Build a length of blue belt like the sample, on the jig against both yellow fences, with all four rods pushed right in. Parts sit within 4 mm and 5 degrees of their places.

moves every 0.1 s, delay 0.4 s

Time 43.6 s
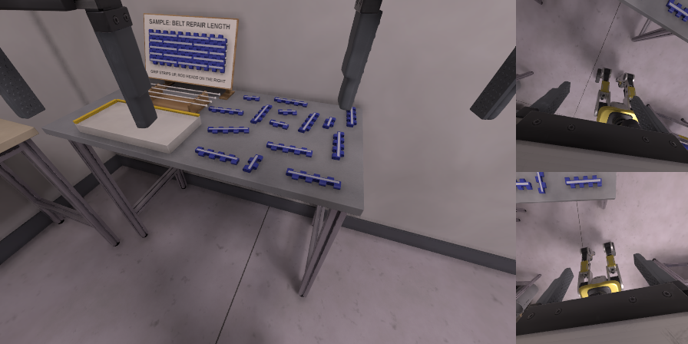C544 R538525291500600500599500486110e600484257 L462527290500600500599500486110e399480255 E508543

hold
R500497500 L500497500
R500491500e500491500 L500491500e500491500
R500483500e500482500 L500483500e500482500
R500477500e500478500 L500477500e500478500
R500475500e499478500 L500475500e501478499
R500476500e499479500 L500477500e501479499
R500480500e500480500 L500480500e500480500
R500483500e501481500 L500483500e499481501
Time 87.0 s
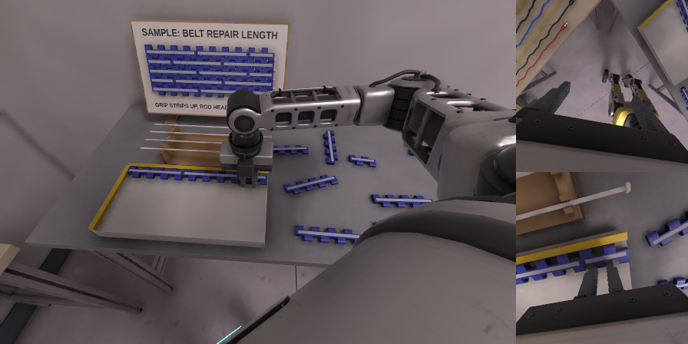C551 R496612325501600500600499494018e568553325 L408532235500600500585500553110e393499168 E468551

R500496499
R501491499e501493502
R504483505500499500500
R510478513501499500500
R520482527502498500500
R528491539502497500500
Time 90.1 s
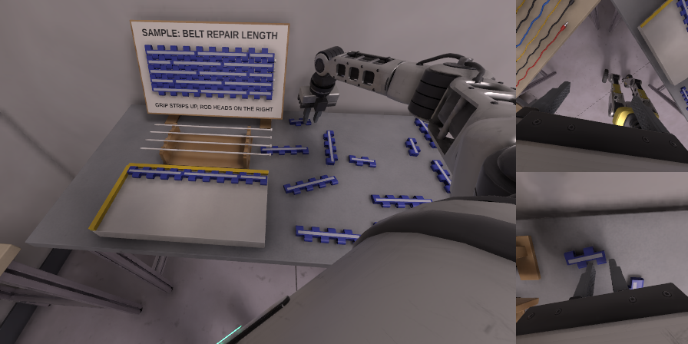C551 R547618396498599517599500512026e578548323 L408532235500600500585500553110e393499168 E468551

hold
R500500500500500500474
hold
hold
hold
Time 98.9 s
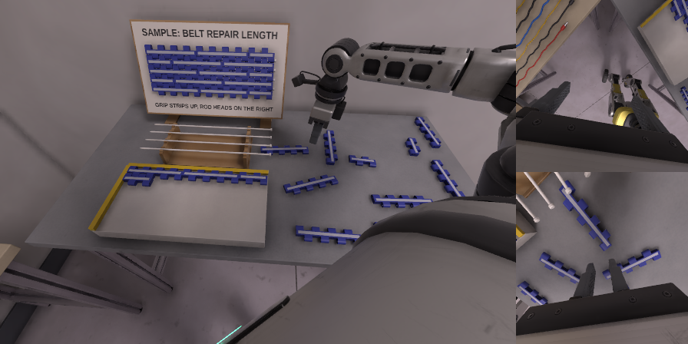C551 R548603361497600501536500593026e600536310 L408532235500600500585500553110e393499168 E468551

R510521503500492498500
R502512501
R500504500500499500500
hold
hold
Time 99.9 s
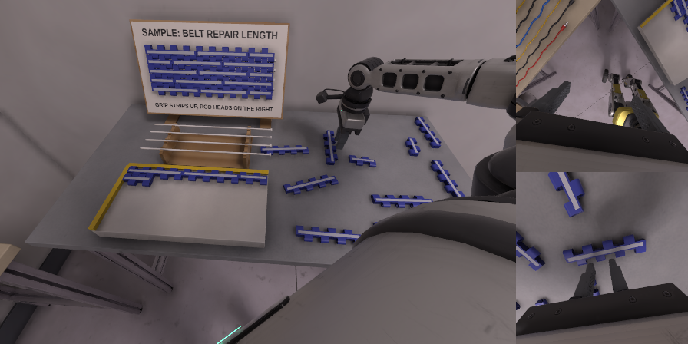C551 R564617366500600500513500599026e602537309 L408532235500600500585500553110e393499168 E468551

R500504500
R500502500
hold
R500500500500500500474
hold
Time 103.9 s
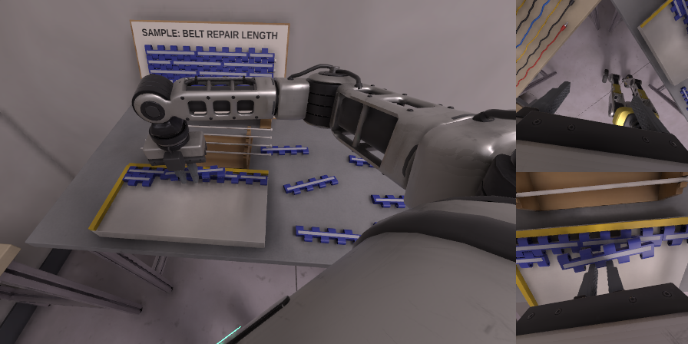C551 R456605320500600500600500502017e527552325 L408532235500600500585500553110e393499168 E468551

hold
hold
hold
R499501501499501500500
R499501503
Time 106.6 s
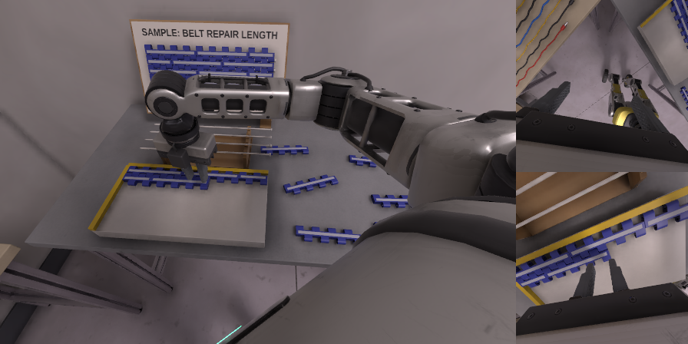C551 R471603323499600500596500473026e547553328 L408532235500600500585500553110e393499168 E468551

R555501504500513500500
R554500504500513500500
R554500504500512499500
R554500504499512499500
R554500505499513500500
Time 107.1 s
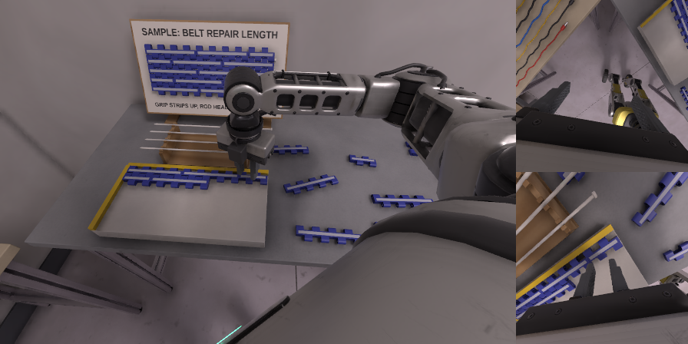C551 R501603326499600500587500451026e577550323 L408532235500600500585500553110e393499168 E468551

R554500505500513500500
R554500505500512499500
R554500504500512499500
R554500504500513500500
R555499505500513500500
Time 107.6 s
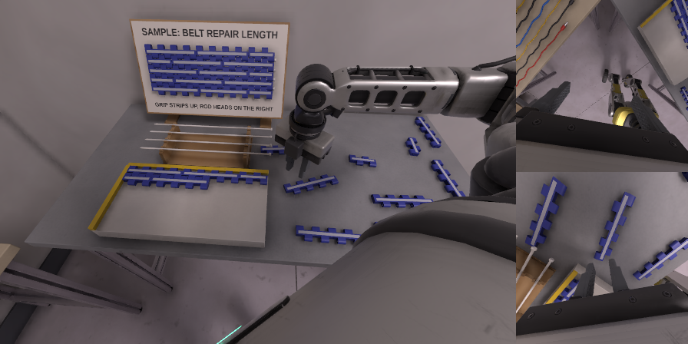C551 R534603329499600500571500430026e603537307 L408532235500600500585500553110e393499168 E468551

R555500505500512500500e515473467
R554500505500512500500e512479468
R554500504500513499500
R555500504500513499500
R554499505500512500500
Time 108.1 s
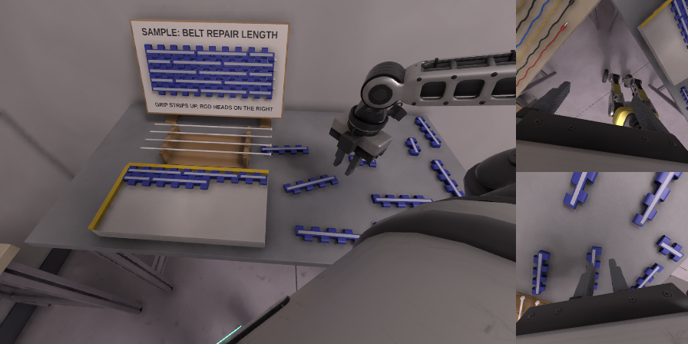C551 R564603331499600500553500415026e615520288 L408532235500600500585500553110e393499168 E468551

R554500504500512500500
R554500504500512499500
R554500505500512499500
R554502505500513500500e502502495
R553505505500513500500e502506499
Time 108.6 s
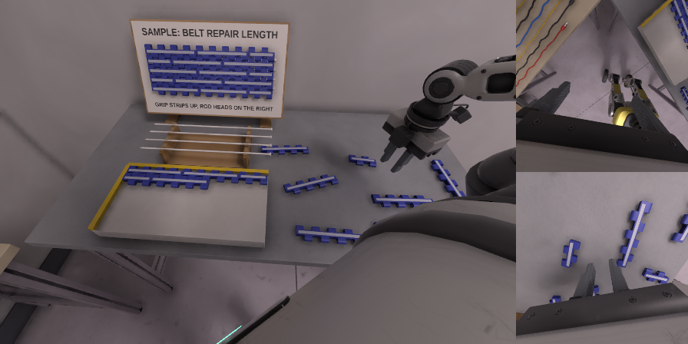C551 R591602334499600500534500406026e618511276 L408532235500600500585500553110e393499168 E468551

R548514504500512499500e501510507
R541523503500511499500e500513511
R526525502500509499500
R511522501500506499500
R503513500
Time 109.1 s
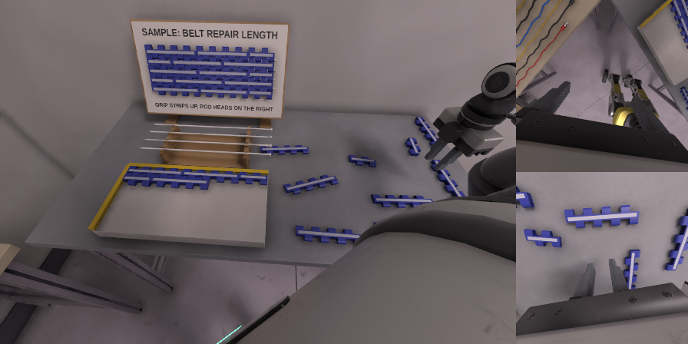C551 R620604336500600500510500401026e619513275 L408532235500600500585500553110e393499168 E468551

R500504500500501500500
hold
hold
R500506499
R500512498
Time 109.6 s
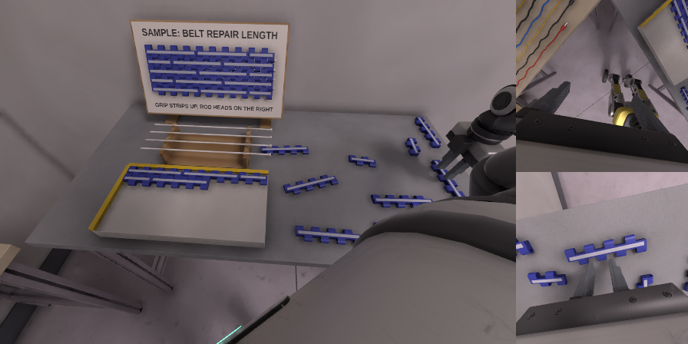C551 R630615337500600500498500400026e618518279 L408532235500600500585500553110e393499168 E468551

R500513499
R499511500
R499508500
R500504500
hold
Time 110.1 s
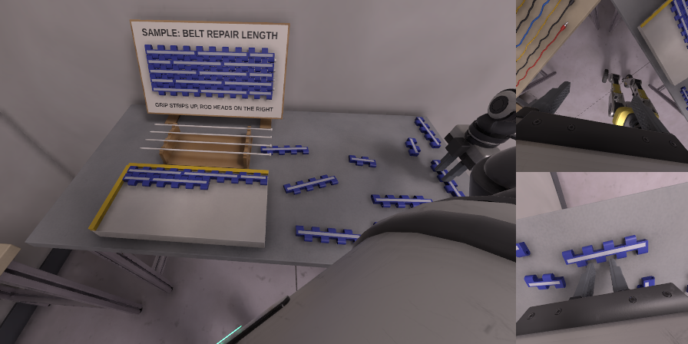C551 R630619337500600500498500400026e618519281 L408532235500600500585500553110e393499168 E468551

hold
R500500500500500500474
hold
hold
hold
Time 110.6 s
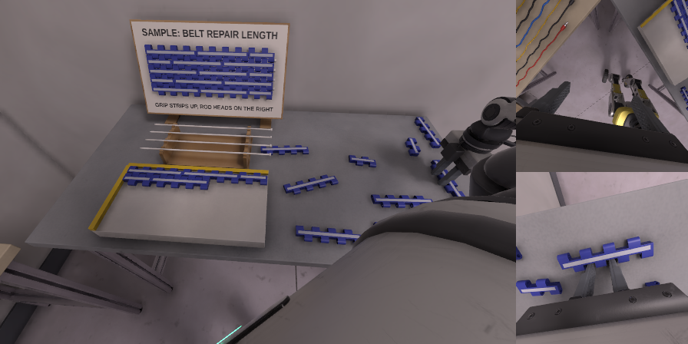C551 R630621337500600500498500400026e618520282 L408532235500600500585500553110e393499168 E468551

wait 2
R499487500500498500500
R497473499500495500500
R485465497500491500500
R470466495500487500500
R459475494500486500500
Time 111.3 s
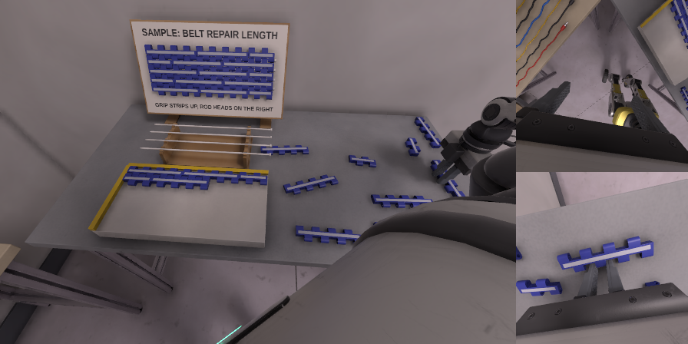C551 R630619337500600500499500400017e618519281 L408532235500600500585500553110e393499168 E468551

R452486493500485500500
R449494493500485501500e500497497
R448498493499485501500e500502502
R448500493499485500500
R448501492500485500500
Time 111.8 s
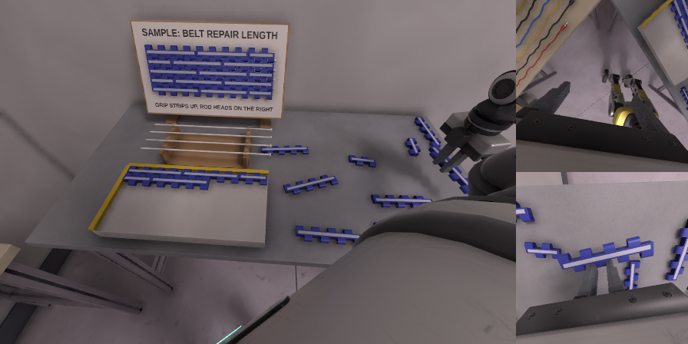C551 R616605334501600500519500402017e619511273 L408532235500600500585500553110e393499168 E468551

R448500492500485501500
R448500492500485501500
R448500492500485500500
R448500492500485500500
R448500493500485500500
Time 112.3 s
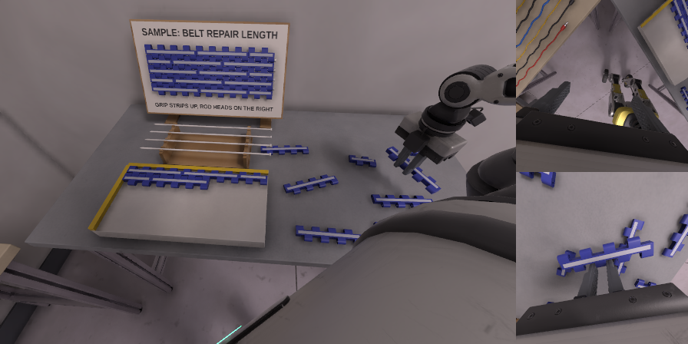C551 R584603330500600500549500413017e618512277 L408532235500600500585500553110e393499168 E468551

R448501493499485500500
R448501492499485501500
R448500492500485501500
R448500493500485500500
R448500493500485500500
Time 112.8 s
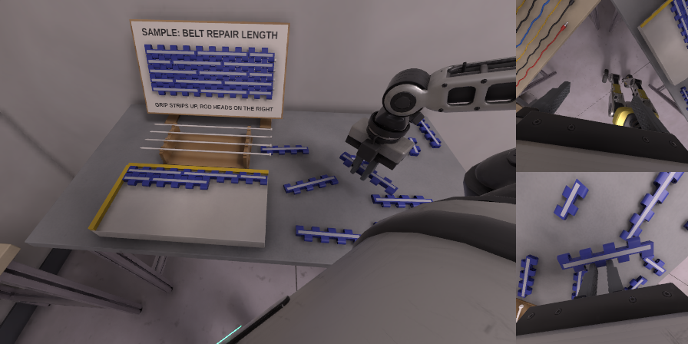C551 R558604326501600500570500428017e614523292 L408532235500600500585500553110e393499168 E468551

R448500493500485500500e463530535
R449500492500486500500
R448500493500485501500
R448500492500485501500
R449500492501485500500
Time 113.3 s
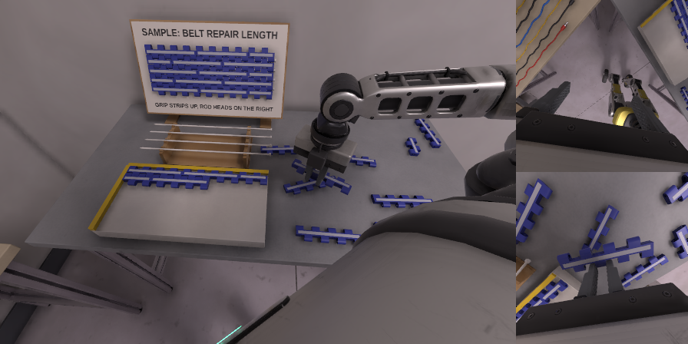C551 R530604321500600500587500451017e598541311 L408532235500600500585500553110e393499168 E468551

R449501492500485500500
R451506493500486500500
R457511494500487500500
R474516496500492501500e475507502
R492518498500497501500
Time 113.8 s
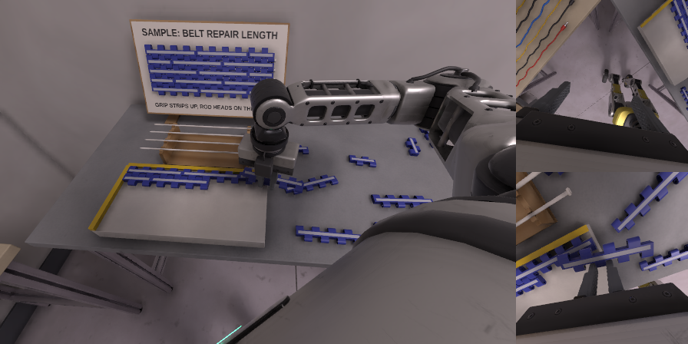C551 R502604317500600500597500478017e570553324 L408532235500600500585500553110e393499168 E468551

R500512500
R501504500
hold
hold
hold
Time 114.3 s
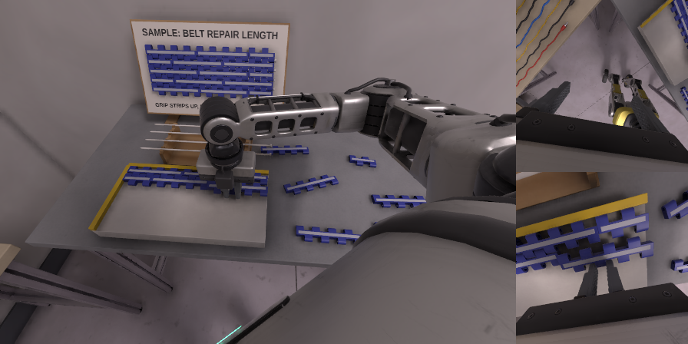C551 R487611315500600500600500493017e558558325 L408532235500600500585500553110e393499168 E468551

hold
hold
hold
R501500500
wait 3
R498500501
R497501503
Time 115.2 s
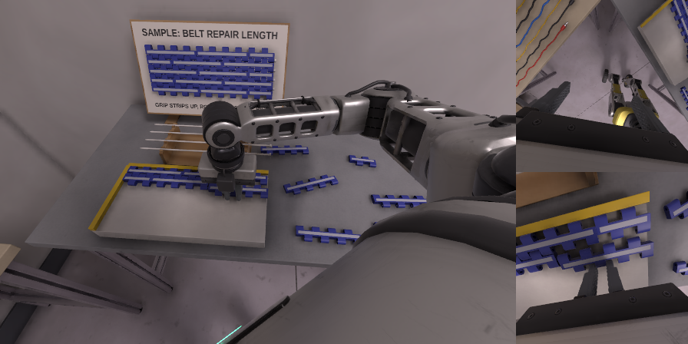C551 R487612315500600500600500493017e558558325 L408532235500600500585500553110e393499168 E468551

R498501505
R500500507
R501500508
R500500508
R500500506
R500500504500501500510
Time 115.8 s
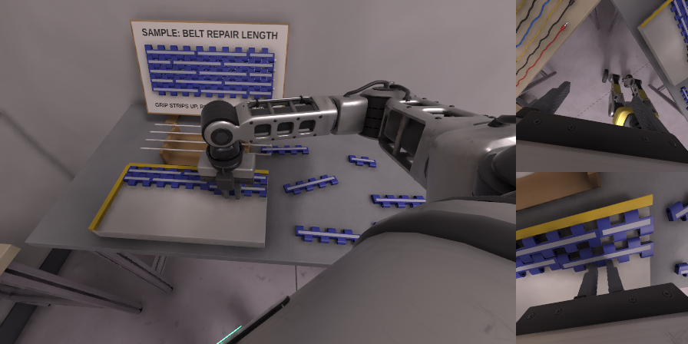C551 R486612317500600500600500493017e558558325 L408532235500600500585500553110e393499168 E468551

R500500502500500500509
hold
hold
hold
R500496499
